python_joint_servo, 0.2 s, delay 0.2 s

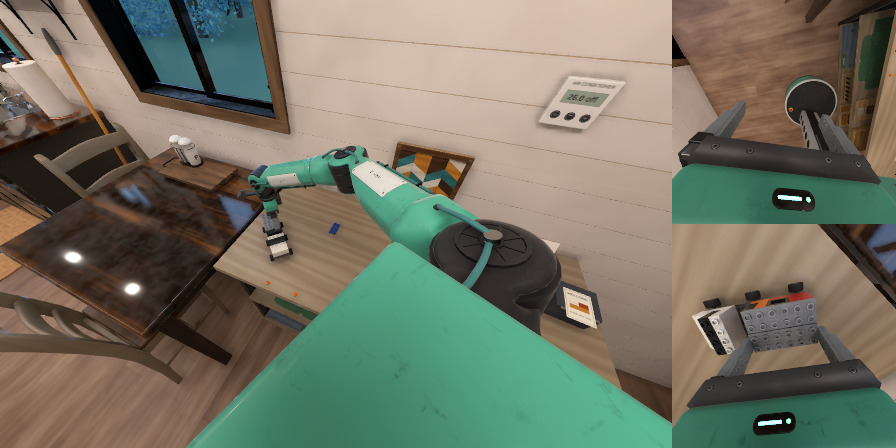R joints 73 29 -100 48 -90 66 -47, 742 -336 105, 1 -1 -100, 92 -39 1, 95. L joints 143 78 -122 129 111 -100 50, 388 375 501, 0 0 -100, 0 -100 0, 110. Torso joints 772. Base. Head -46 49. Camera 106 -54 797, 46 -48 -75, -72 -70 0
right.servo_j([1.270, 0.513, -1.737, 0.829, -1.568, 1.154, -0.829])
right.gripper.move(0.095)
left.servo_j([2.504, 1.366, -2.132, 2.254, 1.929, -1.738, 0.868])
left.gripper.move(0.110)
torso.move(0.772)
base.move(0.000, 0.000, 0.000)
head.move(-0.800, 0.848)

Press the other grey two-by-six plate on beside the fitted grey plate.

right.servo_j([1.249, 0.495, -1.737, 0.794, -1.563, 1.141, -0.844])
right.gripper.move(0.082)
left.servo_j([2.502, 1.358, -2.132, 2.247, 1.931, -1.736, 0.867])
torso.move(0.770)
